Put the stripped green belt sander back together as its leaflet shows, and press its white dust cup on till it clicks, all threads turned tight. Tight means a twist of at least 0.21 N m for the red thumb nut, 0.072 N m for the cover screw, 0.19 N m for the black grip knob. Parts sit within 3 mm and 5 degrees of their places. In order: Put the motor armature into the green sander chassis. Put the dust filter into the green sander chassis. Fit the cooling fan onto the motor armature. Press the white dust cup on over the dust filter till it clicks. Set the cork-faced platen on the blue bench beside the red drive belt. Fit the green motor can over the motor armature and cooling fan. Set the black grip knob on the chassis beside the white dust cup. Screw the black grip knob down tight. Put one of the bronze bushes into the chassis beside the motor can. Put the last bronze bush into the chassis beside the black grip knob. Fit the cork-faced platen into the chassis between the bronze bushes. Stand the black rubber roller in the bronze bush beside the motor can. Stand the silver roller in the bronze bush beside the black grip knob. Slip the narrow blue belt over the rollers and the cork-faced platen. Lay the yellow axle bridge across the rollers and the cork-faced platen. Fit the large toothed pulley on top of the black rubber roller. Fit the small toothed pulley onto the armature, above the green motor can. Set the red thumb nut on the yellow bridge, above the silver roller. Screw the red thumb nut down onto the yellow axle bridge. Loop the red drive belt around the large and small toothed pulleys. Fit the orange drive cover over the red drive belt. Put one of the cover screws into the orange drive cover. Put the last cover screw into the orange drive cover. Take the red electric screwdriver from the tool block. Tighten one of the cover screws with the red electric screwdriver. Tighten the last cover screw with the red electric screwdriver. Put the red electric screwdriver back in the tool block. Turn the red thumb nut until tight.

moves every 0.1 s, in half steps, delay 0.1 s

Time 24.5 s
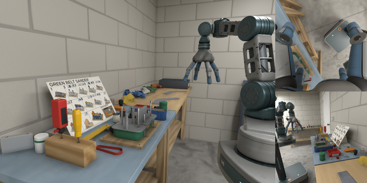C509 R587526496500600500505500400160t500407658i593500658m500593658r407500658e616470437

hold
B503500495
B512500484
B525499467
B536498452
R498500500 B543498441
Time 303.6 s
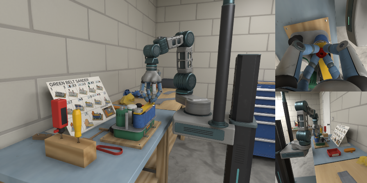C509 R518554495500600500501500400019t500481656i520500657m500519657r481500657e572469539

R502502499500606500500
R500502498500606498500
R500502498500606498500
R500502498500606500500e497498503
R500502498500606500500
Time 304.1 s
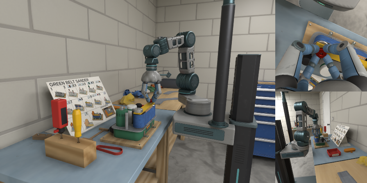C509 R518554495500600500418500443019t500481656i519500657m500519657r481500657e573469538

R500502498500608500500
R500502498500608500500
R500502498498606500500e498498501
R500502498498606500500
R500502498500606500500
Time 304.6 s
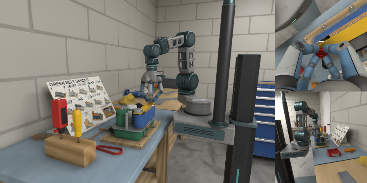C509 R518555495500600500411500545019t500481656i520500657m500519657r481500657e573469538

R500500498500608500500
R500502498500606500500
R500502498500606500500e498500501
R500500498500606500500
R500500500498606500500
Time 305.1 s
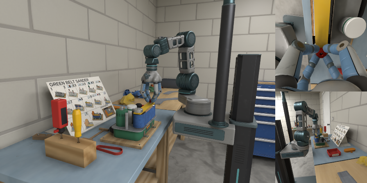C509 R518555495500600501478499597019t500481656i520500657m500519657r481500657e573469538

R500500500500608500500
R500500500500606500500
R500500500500580500500
R500500500500538500500
hold
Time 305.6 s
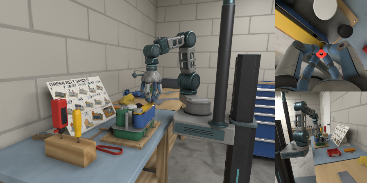C509 R518555495500600500551499586019t500481656i520500657m500519657r481500657e573470537

hold
R500500500500516502500t500515492i474499485m500475486r526499484
R500498500500520502500t500505498i492500497m500492497r508500497
R500498500498476500500t500499500i501500500m500501500r499500500
R500498500498420500500t500497500i503500500m500503500r497500500
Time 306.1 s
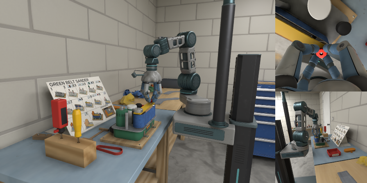C509 R518554495500600500543500590023t500479656i522500658m500521657r480500658e574470537

R500500500500392500500t500497499i503500499m500504499r496500499
R500500500500386500500m500502499
R500500500500386500500
R500500500500384500500i501500500
R500500500500384500500t500499501i502500500m500501500r498500500
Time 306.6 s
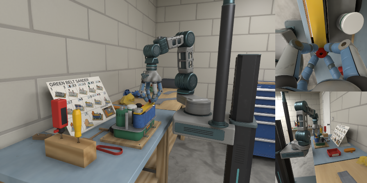C509 R518554495500600500443500582028t500477655i524500657m500524656r476500657e572469539

R500500500500386500500t500498502i502500501m500502501r497500501
R500500502500386500500t500497502
R500500500500386500500
R500500500500386500500
R500500500500386500500m500501500
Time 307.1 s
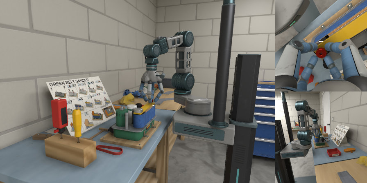C509 R518554495500600500400500492032t500474657i526500658m500526657r474500658e571468540

R500500500500386500500
R500500500500386500500
R500500500500386500500
R500500500500386500500
R500500500502386500500
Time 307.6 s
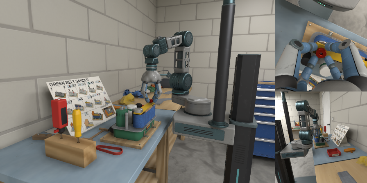C509 R518554495500600499448500415033t500474657i526500658m500526657r474500658e570468541

R500500500502386500500
R500500500500386500500
R500500500500386500500
R502500500500386500500
R500498500500392500500t500505500i495500500m500496500r505500500
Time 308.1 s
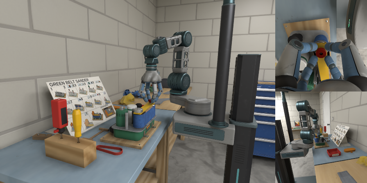C509 R518554495500600500547500412033t500474657i526500658m500526657r474500658e569468542

R500500500500416502500
R500500500500454502500t500505500i495500500m500496500r505500500
R502500500500522500500t500501500i494500500m500496500r505500500
R500500498500582500500i499500499m500495500r501500499
R500500498500610500500t500505498i493500497m500494498r507500497
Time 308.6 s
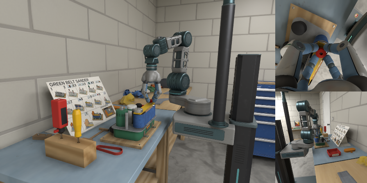C509 R518554495500600500549500413025t500477658i522500658m500521658r478500658e569469542

R500500500500614500500t500515493i479500489m500482490r521500489e504498493
R500500502500614498500t500523487i468500480m500471481r533500480
R502500500500614500500t500524486i465500476m500468478r535500477
R500498500500614500500i466500477
R500498500500616500500
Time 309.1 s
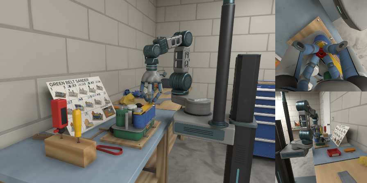C509 R518555495500600500458500409019t500481656i519500657m500519656r481500657e570468541

R500498500500616500500
R500498500500614500500
R502498500498614500500
R502498500498614500500
R502498500500614500500e508502494
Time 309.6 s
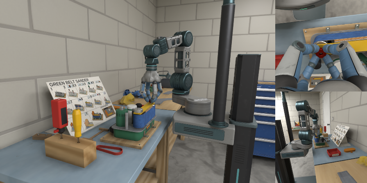C509 R518555495500600500400500491019t500481656i519500657m500519656r481500657e570468541

R502498500500614500500
R502498500500614500500
R500498500500614500500
R502498500500614500500
R502498500500614500500
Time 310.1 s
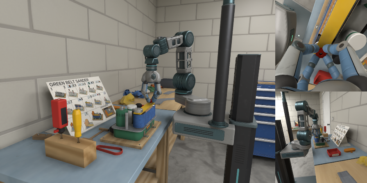C509 R518555495500600500451500587019t500481656i519500657m500519656r481500657e571469539

R502498500500614500500
R502498500500614500500
R502496500500616500500e510504492
R500496498500608500500
R500498498500568500500
